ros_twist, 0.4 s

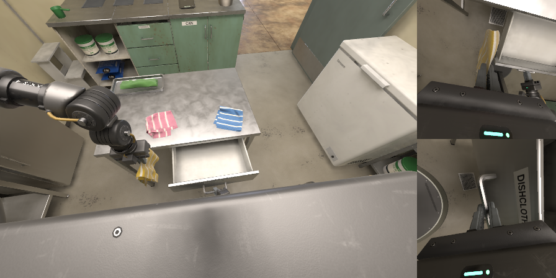R 257 -64 727, 64 28 -71, 74 2 67, 12. L 358 224 992, 0 0 -100, 0 -100 0, 4. Base. Head -7 60. Camera 117 -8 1535, 49 -6 -87, -12 -99 0

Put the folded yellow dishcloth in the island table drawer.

right_twist: {linear: {x: -0.035, y: -0.002, z: 0.000}, angular: {x: 0.00, y: 0.00, z: 0.00}}
right_gripper: {position: 0.006}
left_twist: {linear: {x: 0.000, y: 0.000, z: 0.000}, angular: {x: 0.00, y: 0.00, z: 0.00}}
left_gripper: {position: 0.004}
cmd_vel: {linear: {x: 0.000, y: 0.000}, angular: {z: 0.000}}
head: {pan: 0.00, tilt: 0.00}
